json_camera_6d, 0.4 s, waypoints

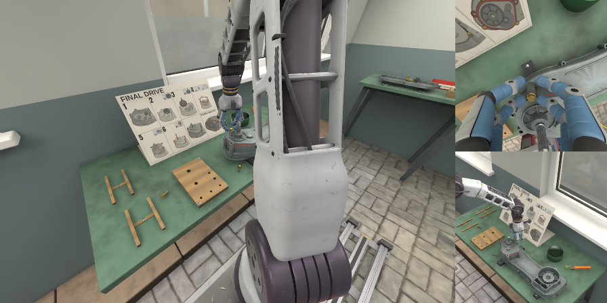R 12 -119 710, 1 73 68, 97 -19 18, 18, tips 18 -17 147, 18 17 146, -18 18 147, -18 -17 146. Base. Head -39 40. Camera 490, 0 -77 -64
{"arm": {"position": [0.012, -0.119, 0.710], "rotation": [-0.261, -0.657, 0.707, 0.965, -0.185, 0.185], "gripper": 0.018, "thumb": [0.018, -0.017, 0.147], "index": [0.018, 0.017, 0.146], "middle": [-0.018, 0.018, 0.147], "ring": [-0.018, -0.017, 0.146]}, "base": [0.000, 0.000, 0.000], "head": [-0.685, 0.699]}

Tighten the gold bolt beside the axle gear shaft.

{"arm": {"position": [0.004, -0.116, 0.707], "rotation": [-0.718, -0.482, 0.502, 0.695, -0.454, 0.557], "gripper": 0.008, "thumb": [0.018, -0.012, 0.147], "index": [0.018, 0.012, 0.147], "middle": [-0.018, 0.012, 0.147], "ring": [-0.018, -0.013, 0.146]}, "base": [0.000, 0.000, 0.000], "head": [-0.685, 0.699]}
